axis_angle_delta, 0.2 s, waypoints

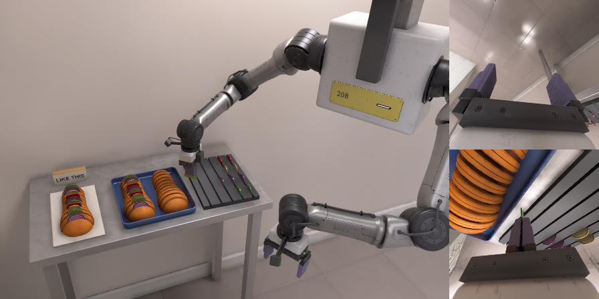R 272 -518 80, 0 0 -100, -95 -32 0, 2. L 450 -3 106, 0 0 -100, 0 -100 0, 94. Camera 1164 311 917, -68 -51 -52, -62 78 4

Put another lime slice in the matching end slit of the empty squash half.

right position: 1.9 -5.6 0.9; rotation: 0.00 -0.03 1.00 19.0; gripper: 0.3
left position: 0.0 0.0 0.0
